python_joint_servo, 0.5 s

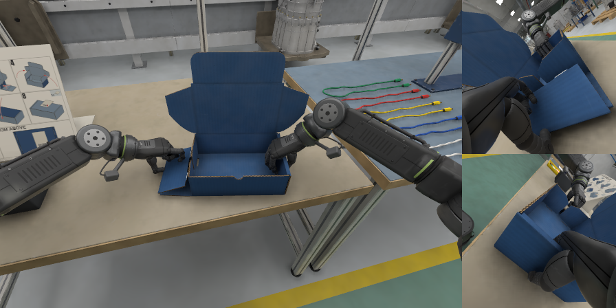R joints 68 42 -68 86 102 -72 -53, 530 -130 16, 0 -1 -100, -1 100 -1, 5, tips 13 28 103, 17 45 104, 4 46 104, -10 49 101, -22 47 91. L joints 58 56 -67 93 118 -44 -57, 543 162 18, 14 -35 -93, -33 87 -37, 29, tips 11 -9 91, 14 -64 91, 6 -37 60, -8 -34 54, -18 -33 48. Torso joints 600. Base. Head 0 45. Camera 135 1 473, 71 0 -71, 0 -100 0
right.servo_j([1.184, 0.731, -1.195, 1.507, 1.778, -1.248, -0.930])
right.gripper.move(0.005)
right.move_thumb(0.013, 0.028, 0.103)
right.move_index(0.017, 0.045, 0.104)
right.move_middle(0.004, 0.046, 0.104)
right.move_ring(-0.010, 0.049, 0.101)
right.move_little(-0.022, 0.047, 0.091)
left.servo_j([1.019, 0.981, -1.164, 1.628, 2.067, -0.760, -0.992])
left.gripper.move(0.029)
left.move_thumb(0.011, -0.009, 0.091)
left.move_index(0.014, -0.064, 0.091)
left.move_middle(0.006, -0.037, 0.060)
left.move_ring(-0.008, -0.034, 0.054)
left.move_little(-0.018, -0.033, 0.048)
torso.move(0.600)
base.move(0.000, 0.000, 0.000)
head.move(0.002, 0.781)

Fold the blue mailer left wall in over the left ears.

right.servo_j([1.182, 0.725, -1.197, 1.504, 1.778, -1.246, -0.932])
right.gripper.move(0.000)
right.move_thumb(0.015, 0.043, 0.098)
right.move_index(0.017, 0.041, 0.103)
right.move_middle(0.004, 0.045, 0.103)
right.move_ring(-0.010, 0.048, 0.101)
right.move_little(-0.023, 0.047, 0.091)
left.servo_j([1.042, 0.985, -1.135, 1.685, 2.160, -0.706, -0.993])
left.gripper.move(0.025)
left.move_thumb(0.013, -0.013, 0.090)
left.move_index(0.014, -0.065, 0.091)
left.move_middle(0.006, -0.037, 0.056)
left.move_ring(-0.008, -0.034, 0.050)
left.move_little(-0.018, -0.033, 0.046)
